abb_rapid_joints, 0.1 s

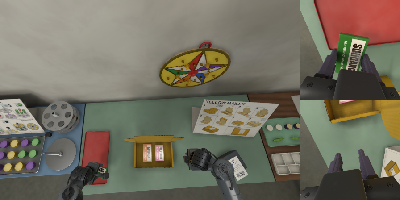R joints -31 13 -4 116 -53 -79 -28, 204 -212 182, 0 0 -100, 100 2 0, 40. L joints -44 1 11 110 -19 -65 84, 138 299 119, 0 1 -100, 96 -29 0, 57. Torso joints 705. Base. Head 0 69. Camera 216 0 1032, 36 0 -93, 0 -100 0
T_ROB_R: MoveAbsJ [-31.3,13.0,-4.1,116.0,-53.4,-79.2,-27.9], vmax, fine, tool0;
T_ROB_R: g_MoveTo 39.8;
T_ROB_L: MoveAbsJ [-44.1,1.1,11.0,109.6,-19.3,-64.7,83.7], vmax, fine, tool0;
T_ROB_L: g_MoveTo 56.8;
Set_torso [704.6];
Set_base [0.0,0.0,0.0];
Set_head [0.1,68.7];

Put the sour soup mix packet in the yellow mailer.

T_ROB_R: MoveAbsJ [-31.2,13.2,-4.3,115.9,-53.3,-79.1,-27.8], vmax, fine, tool0;
T_ROB_R: g_MoveTo 40.3;
T_ROB_L: MoveAbsJ [-41.9,9.1,-2.9,109.6,-12.5,-66.4,80.6], vmax, fine, tool0;
T_ROB_L: g_MoveTo 50.0;
Set_base [0.2,0.0,0.0];
Set_head [0.2,68.6];
